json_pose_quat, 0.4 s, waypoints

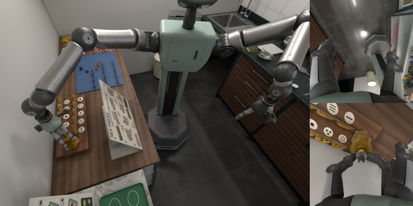R 539 -653 966, -1 1 -100, 63 78 0, 23, tips 0 -21 145, 23 85 142, 0 20 147, -23 84 141. L 434 372 1015, 0 0 -100, 0 -100 0, 126, tips 0 76 145, 23 -74 147, 0 -74 147, -23 -74 147. Base. Camera 890 -183 1706, -61 2 -79, -2 100 4
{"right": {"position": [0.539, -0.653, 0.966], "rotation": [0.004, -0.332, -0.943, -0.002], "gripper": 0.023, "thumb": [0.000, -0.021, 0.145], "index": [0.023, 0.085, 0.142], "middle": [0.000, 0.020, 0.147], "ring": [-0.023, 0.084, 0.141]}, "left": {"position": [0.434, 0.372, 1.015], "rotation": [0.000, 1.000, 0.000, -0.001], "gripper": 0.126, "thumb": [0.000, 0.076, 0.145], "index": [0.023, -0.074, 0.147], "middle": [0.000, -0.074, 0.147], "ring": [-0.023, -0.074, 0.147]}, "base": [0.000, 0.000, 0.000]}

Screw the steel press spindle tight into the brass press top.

{"right": {"position": [0.540, -0.654, 0.967], "rotation": [0.004, -0.701, -0.713, -0.004], "gripper": 0.008, "thumb": [0.000, -0.012, 0.142], "index": [0.023, 0.081, 0.144], "middle": [0.000, 0.004, 0.141], "ring": [-0.023, 0.078, 0.145]}, "left": {"position": [0.435, 0.372, 1.015], "rotation": [-0.001, 1.000, 0.000, -0.001]}}
